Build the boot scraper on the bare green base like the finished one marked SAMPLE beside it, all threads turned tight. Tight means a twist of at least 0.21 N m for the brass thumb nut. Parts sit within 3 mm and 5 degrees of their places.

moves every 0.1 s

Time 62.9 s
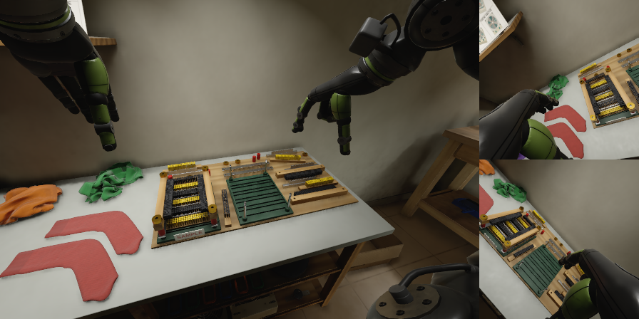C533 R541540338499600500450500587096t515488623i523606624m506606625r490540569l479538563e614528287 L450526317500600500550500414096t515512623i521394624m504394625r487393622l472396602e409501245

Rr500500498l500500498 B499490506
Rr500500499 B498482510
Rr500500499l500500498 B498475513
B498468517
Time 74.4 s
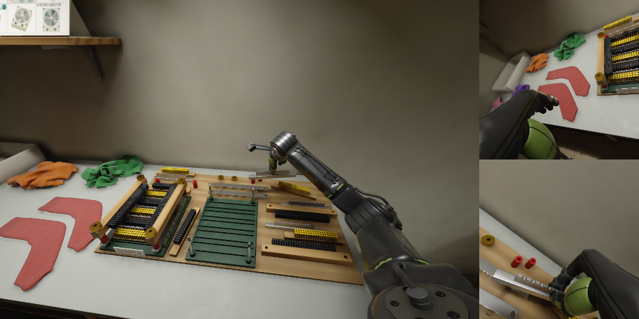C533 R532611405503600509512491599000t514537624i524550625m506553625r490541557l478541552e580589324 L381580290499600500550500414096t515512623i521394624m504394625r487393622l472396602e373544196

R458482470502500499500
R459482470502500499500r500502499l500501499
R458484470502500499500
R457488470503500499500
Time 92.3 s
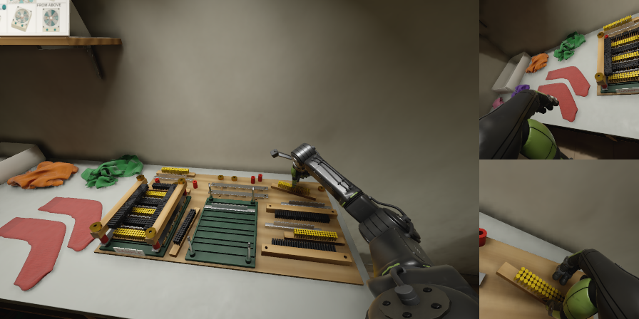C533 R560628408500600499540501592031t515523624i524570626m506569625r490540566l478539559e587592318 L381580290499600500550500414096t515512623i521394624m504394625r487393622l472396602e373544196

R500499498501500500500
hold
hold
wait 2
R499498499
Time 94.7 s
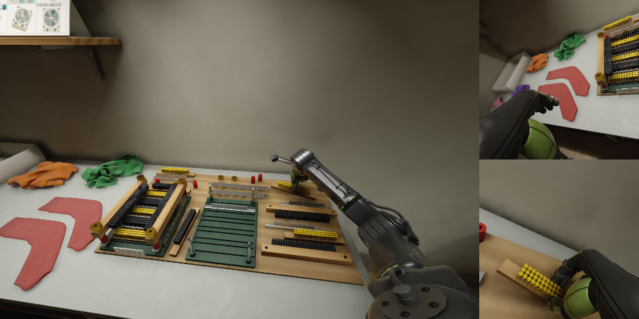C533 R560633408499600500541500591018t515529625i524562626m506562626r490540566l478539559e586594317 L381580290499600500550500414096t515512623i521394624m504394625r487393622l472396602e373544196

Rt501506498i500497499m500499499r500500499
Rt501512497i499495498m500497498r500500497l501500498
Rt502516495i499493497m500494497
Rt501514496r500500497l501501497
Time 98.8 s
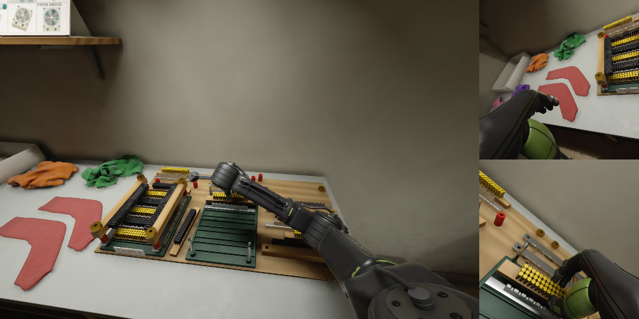C533 R491623382503599511510489599016t515531624i523562626m506562625r490543556l478542551e555601325 L381580290500600500550500414096t515512623i521394624m504394625r487393622l472396602e373544196

R501513500
R500507499
R498502497
R497500497
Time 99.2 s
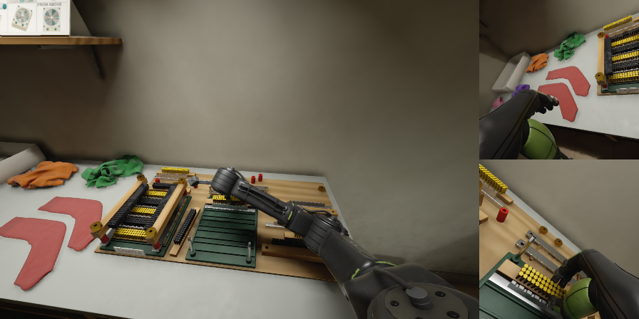C533 R490626382503599511510489599016t515531624i523562626m506562625r490543556l478542551e555603324 L381580290500600500550500414096t515512623i521394624m504394625r487393622l472396602e373544196

R499501498499500503500
R502503500498500505500
R502502502496500504500
R502500503493500502500
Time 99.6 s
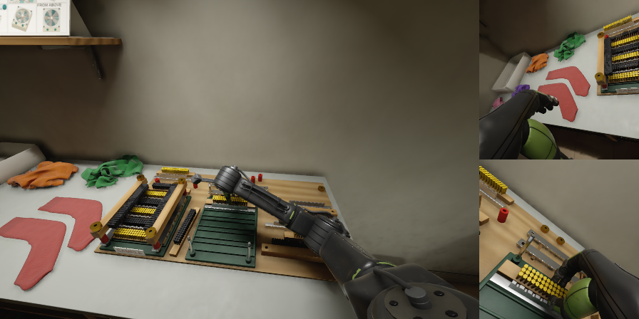C533 R490627383499600506511494599016t515531624i523562626m506562625r490543556l478542551e556603324 L381580290499600500550500414096t515512623i521394624m504394625r487393622l472396602e373544196

R501500503494500501500
R501500502496500501500
R501499500
hold
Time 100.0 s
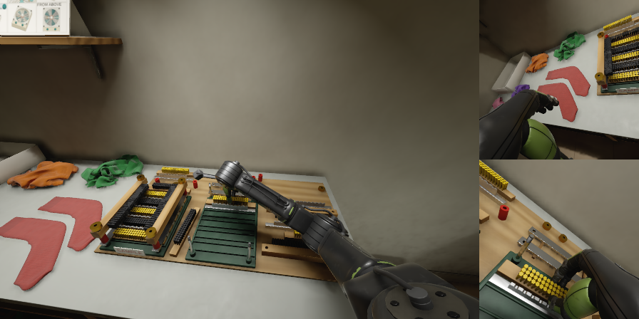C533 R491628383498600501511499599016t515531624i523561626m506562625r490543556l478542551e555602324 L381580290499600500550500414096t515512623i521394624m504394625r487393622l472396602e373544196

hold
hold
hold
hold
R501499499500499500500t501507499i500496499m500497499
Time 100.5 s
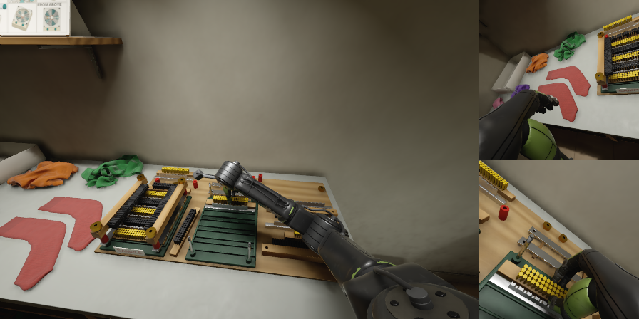C533 R491628383498600501511499599016t515531624i523562626m506562625r490543556l478542551e555602324 L381580290500600500550500414096t515512623i521394624m504394625r487393622l472396602e373544196

Rt499500500i500499500m500499500
Rt500498500i500502500m500502500
R502497500t500496500i500504500m500505500
R506485500t500494500i500508500m500507500r500499502l500499501e503492505
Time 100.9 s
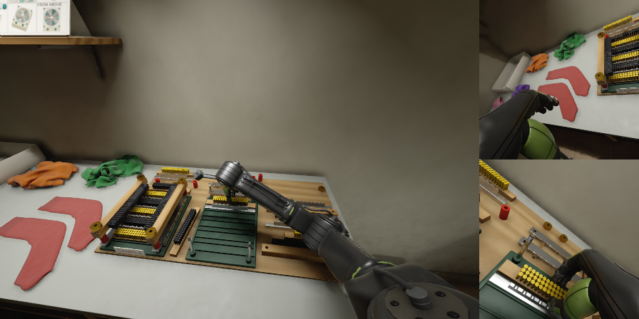C533 R491628383498600501510499599020t515528625i523563626m506563625r490543556l478542551e555602324 L381580290499600500550500414096t515512623i521394624m504394625r487393622l472396602e373544196

R512471499t500495500r500497503l501497503e507488507
R523467499t500498500i500504500r500498506l500499503e515487506
R534468500r500499504l501498505
R541472500r500500503
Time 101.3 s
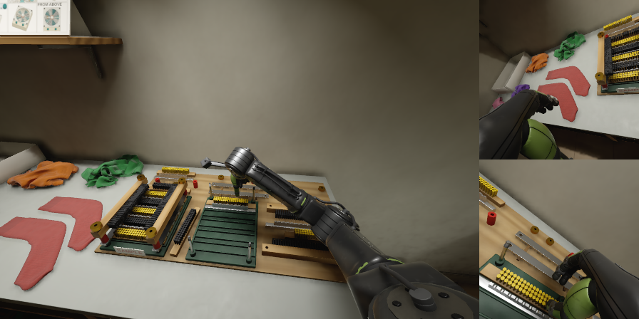C533 R500615383498600501510499599031t514524625i524570626m506570625r490540561l478540555e563597326 L381580290500600500550500414096t515512623i521394624m504394625r487393622l472396602e373544196

R544479500i500499500r500500502l501499504
R546492501r500500502l500500502
R548503501r500500502l500500502
R548511501r500500502
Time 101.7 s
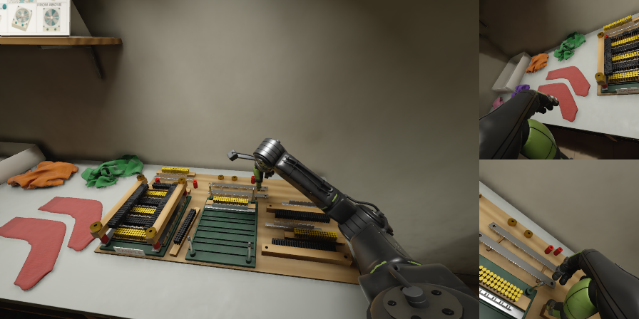C533 R520611384498600501510499599031t515524625i524569626m506570625r490540564l479539559e579594322 L381580290500600500550500414096t515512623i521394624m504394625r487393622l472396602e373544196

R546515500r500500502
R546517500500501499500e540487478
R545517501
R545517501
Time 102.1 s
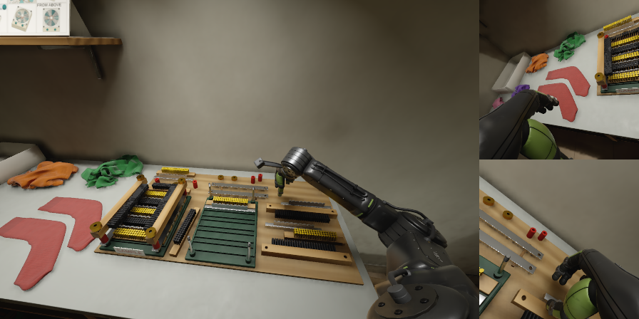C533 R540618384499600501511499599031t515524625i524569626m506570625r490540566l479539559e596589312 L381580290499600500550500414096t515512623i521394624m504394625r487393622l472396602e373544196

R546518500
R546517500
R545516500500500499500
R537513500
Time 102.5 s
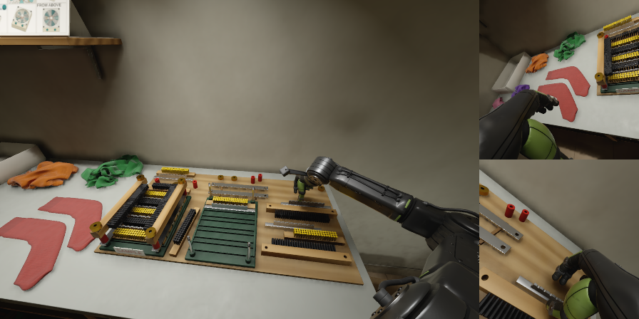C533 R560626385499600500511500599031t515524625i524569626m506570625r490540566l479539559e609577303 L381580290499600500550500414096t515512623i521394624m504394625r487393622l472396602e373544196

R528510500
R516505499e506491494
Re502494499
hold
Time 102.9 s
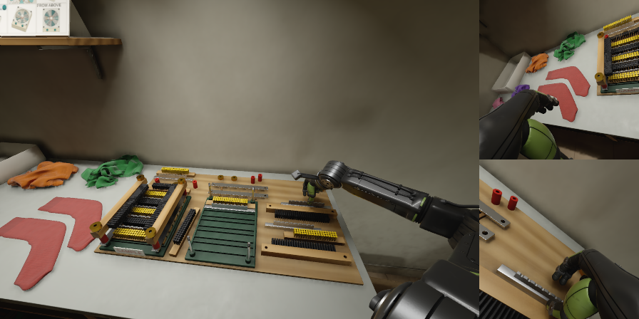C533 R568629385499600500511500599031t515524625i524569626m506570625r490540566l479539559e612572300 L381580290499600500550500414096t515512623i521394624m504394625r487393622l472396602e372544196

hold
hold
hold
R500500498
R499500497
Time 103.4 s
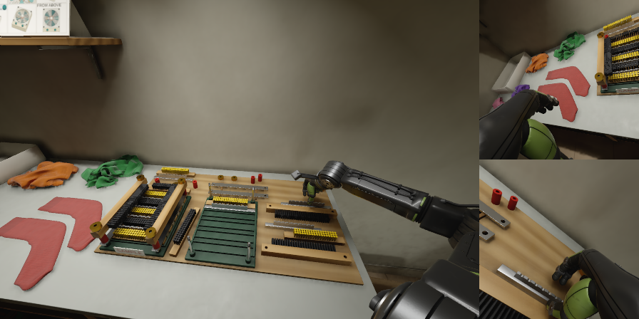C533 R568630385499600500511500599031t515524625i524569626m506570625r490540566l479539559e612572300 L381580290499600500550500414096t515512623i521394624m504394625r487393622l472396602e373544196

hold
hold
hold
R500500499t500506500i500493500m500495500
R500501499
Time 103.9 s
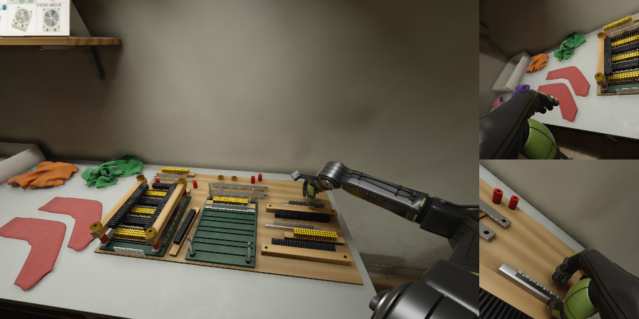C533 R567630385499600500511500599028t515525625i524568626m506569625r490540566l479539559e613572300 L381580290499600500550500414096t515512623i521394624m504394625r487393622l472396602e373544196

R501502499t500506500i500493500m500495500
R501503499t500505500i500495500m500495500
R500507499t500505500m500495500
R500510499t501508498i499495499m500496499
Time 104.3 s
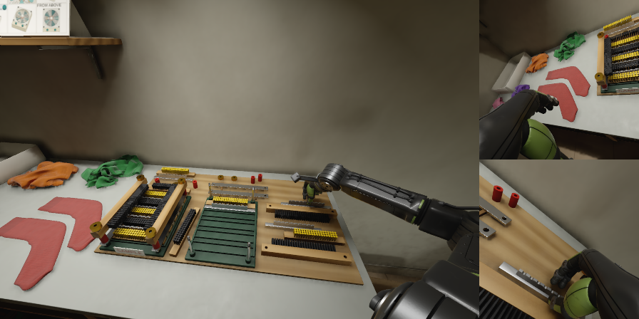C533 R568632385499600500511500599013t515532625i524560626m506562626r490540566l479539559e612574300 L381580290499600500550500414096t515512623i521394624m504394625r487393622l472396602e373544196

R500507499500500500500t500501499i500499499m500499499
Rt500499500i500501500m500499500
Rt500498501
hold
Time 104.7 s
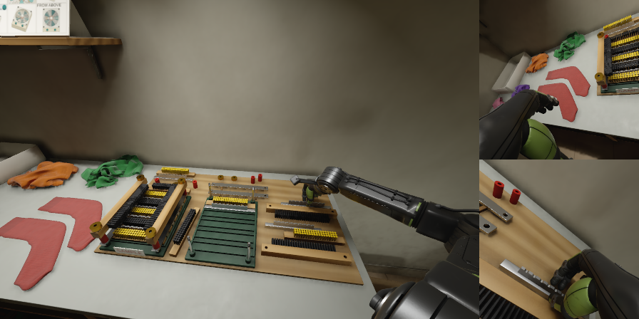C533 R568635385499600500511500599010t515534624i523559626m506559625r490540566l479539559e612575300 L381580290499600500550500414096t515512623i521394624m504394625r487393622l472396602e373544196

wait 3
R500498500
hold
hold
R500499498
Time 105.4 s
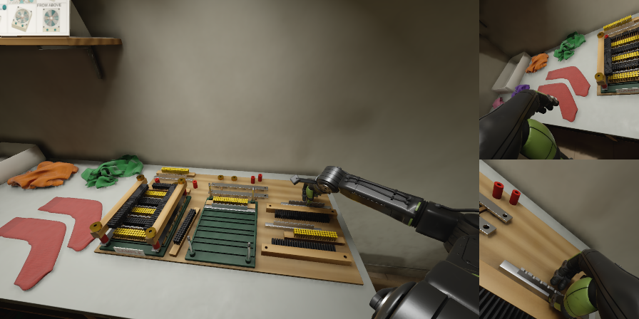C533 R568634385499600500511500599010t515534624i523559626m506559625r490540566l479539559e612575300 L381580290499600500550500414096t515512623i521394624m504394625r487393622l472396602e373544196

hold
Rt500505500i500494500m500495500
hold
Rt500505500i500493499m500495500
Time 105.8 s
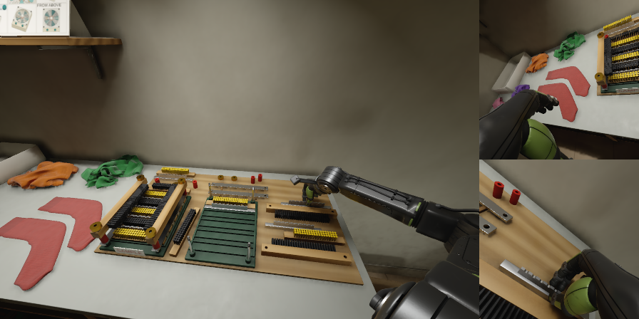C533 R568634385499600500511500599003t515537625i524556626m506556625r490540566l479539559e612575300 L381580290499600500550500414096t515512623i521394624m504394625r487393622l472396602e373544196

Rt500503500i500495499m500495500
R499491499t500505498i500497499m500498499
R499476498t501512496i499495498m500496497r500501498l500500498
R491468494t502518493i498492497m499494496r500500497l501500497
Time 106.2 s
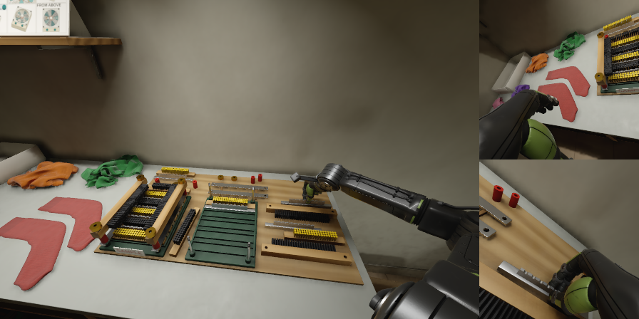C533 R567630385499600500511500599000t515538625i524553626m506554625r490540565l479539559e612572300 L381580290499600500550500414096t515512623i521394624m504394625r487393622l472396602e373544196

R476471486501500499500t502518493m499493496r500500497
R465478480502500499500i497491496m499492496r500500497l501501497
R460485477503500499500m500492496r500500497e493510508
R457489475503500499500r500500497l500500498e486532509
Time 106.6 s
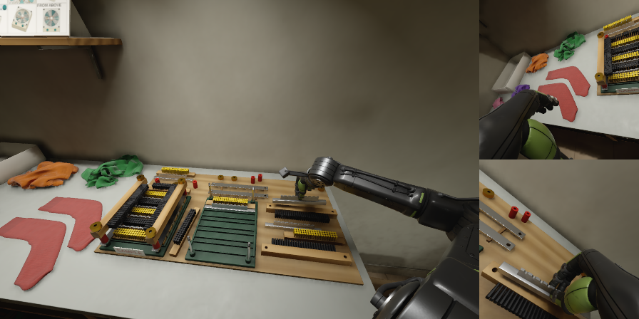C533 R554621378501600503511497599000t515540624i523553625m506554625r490540561l479540555e611571303 L381580290499600500550500414096t515512623i521394624m504394625r487393622l472396602e373544196

R455490475502500499500r500500497l500500498e479539513
R456491476502500499500
R456494476502500499500r500501497l500501498
R456497476502500499500
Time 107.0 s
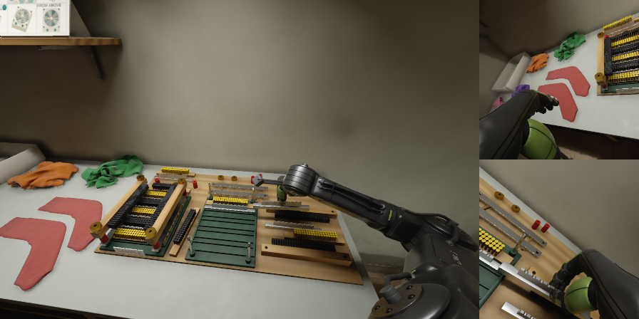C533 R534618367502600507511493599000t515540624i523553625m506554625r490540558l479540553e600588309 L381580290499600500550500414096t515512623i521394624m504394625r487393622l472396602e373544196

R456501476503500499500
R455504475r499501499l500501499
R456505475502500499500
R461505478502500499500
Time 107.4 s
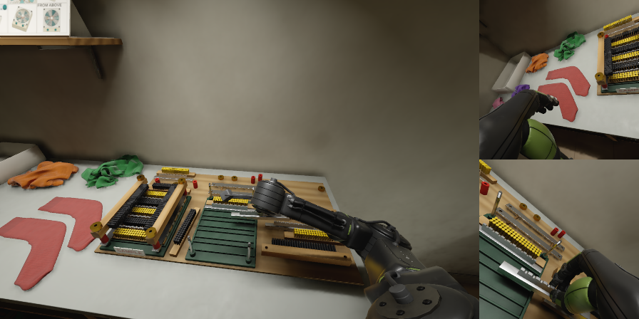C533 R515619357504599511511489599000t515540624i523553625m506554625r490542557l478541552e581601315 L381580290499600500550500414096t515512623i521394624m504394625r487393622l472396602e373544196

R469504482502500500500r500502499e467513508
R472502484e478492517
R473501486501499500500e484467530
R473502486502499500500e482454535
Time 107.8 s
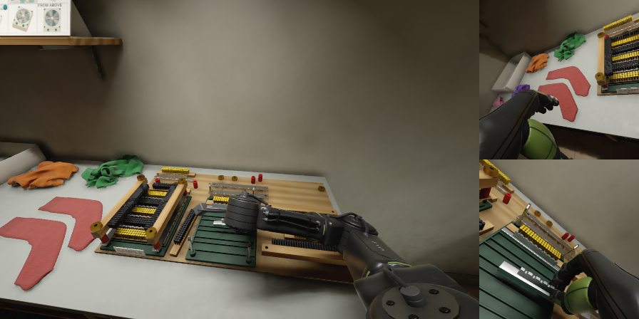C533 R501620350504599514510486598000t515540624i523553625m506554625r490543556l478541551e570598324 L381580290499600500550500414096t515512623i521394624m504394625r487393622l472396602e373544196

R473504485502500499500e474453533
R472503484e467458527
R473502484501500500500e463466519
R477502486501500500500e466475512
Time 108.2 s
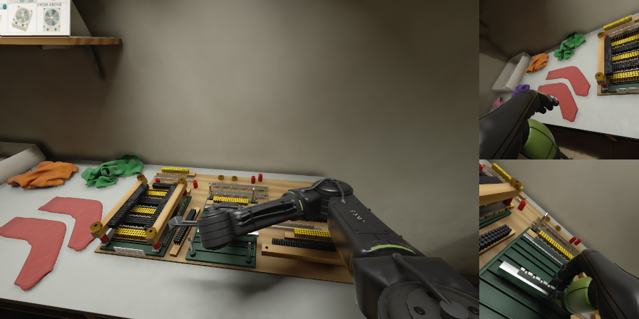C533 R489622343505599516510483598000t515540624i523553625m506554625r490543556l478541551e556580335 L381580290499600500550500414096t515512623i521394624m504394625r487393622l472396602e373544196

R488500492e479487505
R497499497500500500500
hold
hold
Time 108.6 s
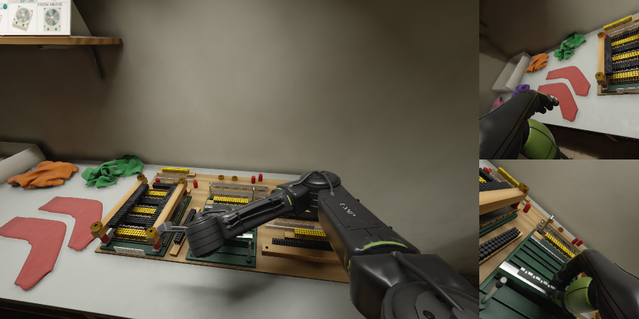C533 R486623341506598517511483598000t515540624i523553625m506554625r490543556l478541551e551576337 L381580290500600500550500414096t515512623i521394624m504394625r487393622l472396602e373544196

hold
hold
hold
R502500500
hold
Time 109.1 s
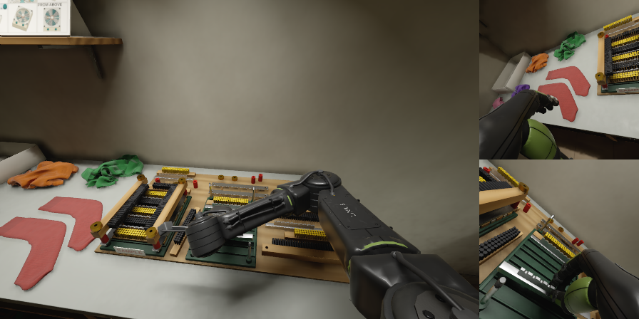C533 R486623341506598517511483598000t515540624i523553625m506554625r490543556l478541551e551577337 L381580290500600500550500414096t515512623i521394624m504394625r487393622l472396602e373544196

hold
hold
R503501499503501500500e498497501
R504504499505501501500e498496501
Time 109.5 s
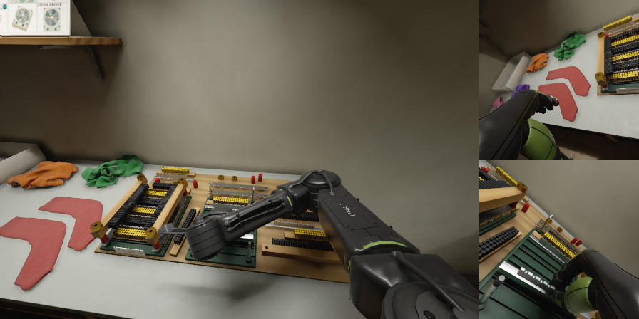C533 R486624341506598519511480597000t515540624i523553625m506554625r490543556l478541551e551576337 L381580290500600500550500414096t515512623i521394624m504394625r487393622l472396602e373544196

R504507499504501501500e499500500
R503510499502501500500e498504499
R502509499
R501505500
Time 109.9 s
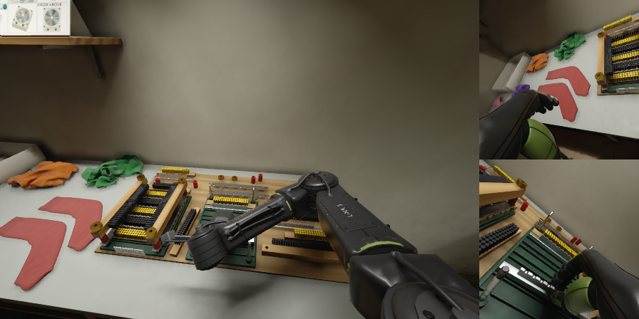C533 R487628341506597522512478597000t515540624i523553625m506554625r490543556l478541551e550577337 L381580290500600500550500414096t515512623i521394624m504394625r487393622l472396602e373544196

R499502499
R497501497500500501500
R499502498499500503500
R501502500497500505500
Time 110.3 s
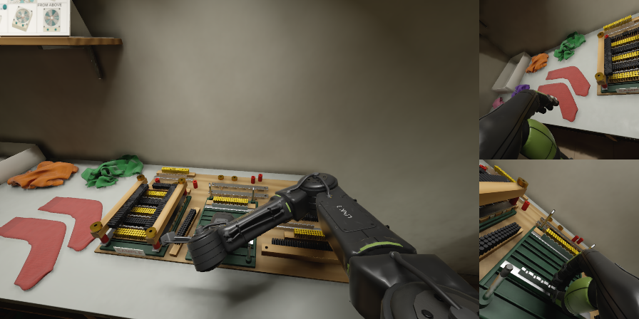C533 R486629341503598521513479597000t514540624i523553625m506554625r490543556l478541551e550578336 L381580290499600500550500414096t515512623i521394624m504394625r487393622l472396602e373544196

R502503504492500505500
R501503506488499503500
R501503505490499502500
R501501503494500501500t504517494i499492497m499491496
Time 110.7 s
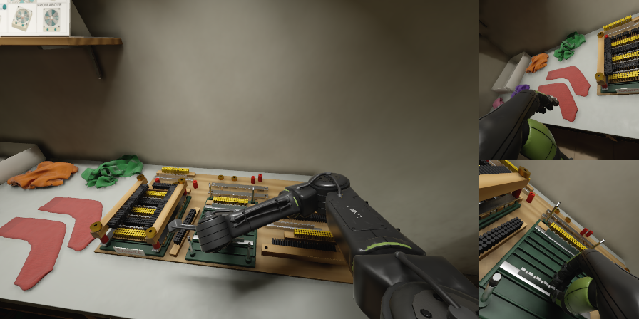C533 R487631342499600507513493599000t514540624i523553625m506554625r490543556l478541551e556578336 L381580290499600500550500414096t515512623i521394624m504394625r487393622l472396602e373544196

R501500501
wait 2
Rt502509497i499496499m500496498
Rt500499500i499500500m500499500
Rt500498500i500502500m500502500
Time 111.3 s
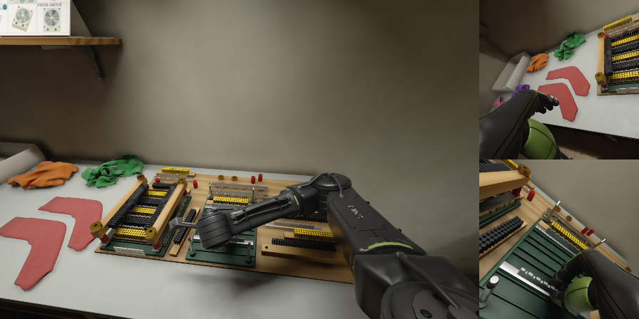C533 R487631343499600506514494599000t515539624i524554626m506554626r490543556l478541551e557577336 L381580290499600500550500414096t515512623i521394624m504394625r487393622l472396602e373544196

R502498500t500496500i500505500m500504500
R509489500t500491500i501511500m500511500r500499502l500499502
R520480500499500500500t501488500i500513500m500513500r500497503l500499504e520486500
R535481502498499501500t501491500i500509500m500509500r500499505l500499503e538483495
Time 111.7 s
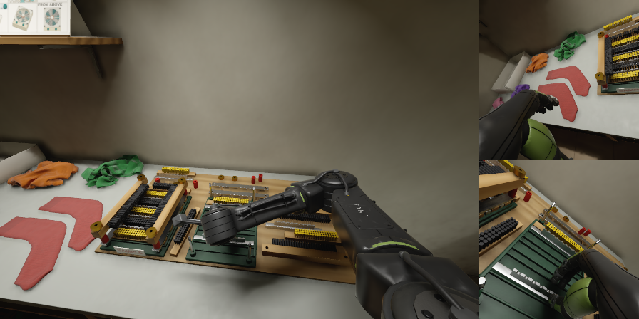C533 R491627343500600505513495599019t515530625i524564626m506564625r490542558l478541553e562575336 L381580290500600500550500414096t515512623i521394624m504394625r487393622l472396602e373544196

R546488503498499501500r500499503l501499505e551483489
R551493504497500500500t500499500l501499504
R552495504497500500500r500499505l501499504
R551498503498499500500l500500502
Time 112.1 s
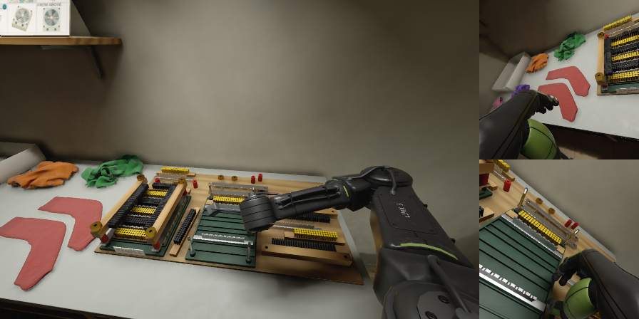C533 R512623345498600501513499599027t515526625i524568626m506568625r490541562l479539558e585568328 L381580290500600500550500414096t515512623i521394624m504394625r487393622l472396602e373544196

R551502503498499499500r500500504
R551503504497499499500
R551502503497500500500r500500501
R551502503498500500500
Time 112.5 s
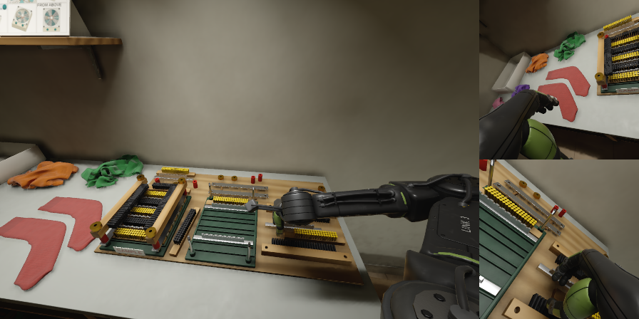C533 R534624346499600497511503599027t515526625i524568626m506568625r490540566l478539559e606561311 L381580290500600500550500414096t515512623i521394624m504394625r487393622l472396602e373544196

R551503503498499500500
R551505503497499500500
R549506503
R542506502498500500500
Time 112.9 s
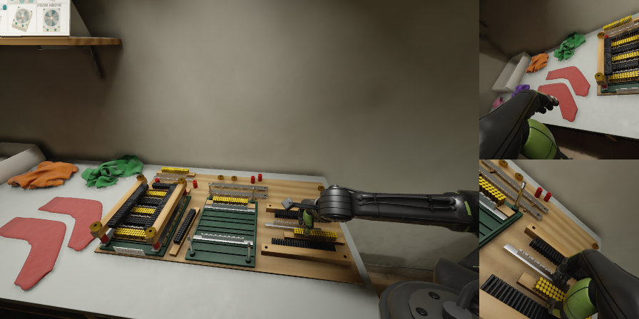C533 R556627348499600494510506599027t515526625i524568626m506568625r490540566l478539559e618552292 L381580290499600500550500414096t515512623i521394624m504394625r487393622l472396602e373544196

R532505501e508492477
R517503501e504498488
R505500501500500500500e501502496
Re500500500
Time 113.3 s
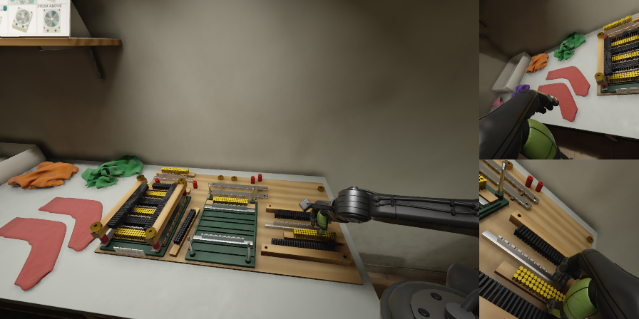C533 R564628349498600492510508599027t515526625i524568626m506568625r490540566l478539559e621550285 L381580290499600500550500414096t515512623i521394624m504394625r487393622l472396602e372544196

hold
hold
hold
hold
R499499499
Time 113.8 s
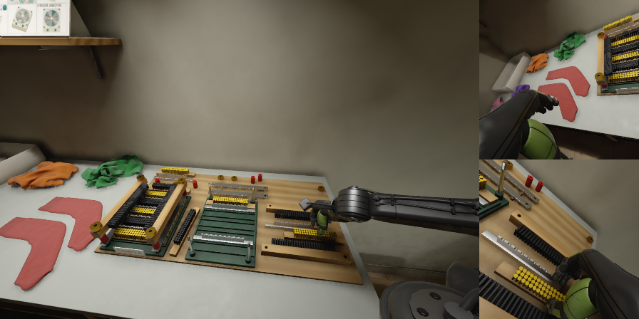C533 R564628349498600492510508599027t515526625i524568626m506568625r490540566l478539559e621550285 L381580290499600500550500414096t515512623i521394624m504394625r487393622l472396602e373544196

hold
hold
hold
R499508498
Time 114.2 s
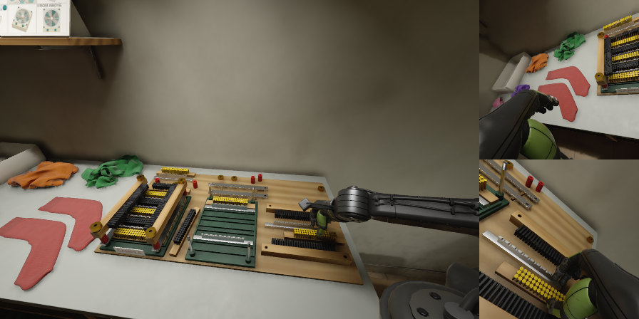C533 R564629349499600493510508599027t515526625i524568626m506568625r490540566l478539559e621550285 L381580290499600500550500414096t515512623i521394624m504394625r487393622l472396602e373544196

R498516497500501500500
R498512498
hold
hold
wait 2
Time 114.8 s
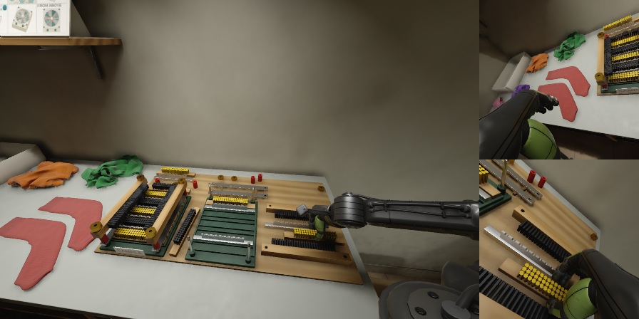C533 R563633348498600492511508599027t515526625i524568626m506568625r490540566l478539559e620551288 L381580290499600500550500414096t515512623i521394624m504394625r487393622l472396602e373544196

Rt500506500i500494500m500495500
hold
Rt500506500i500494500m500495500
Rt500500499i500498500m500494500
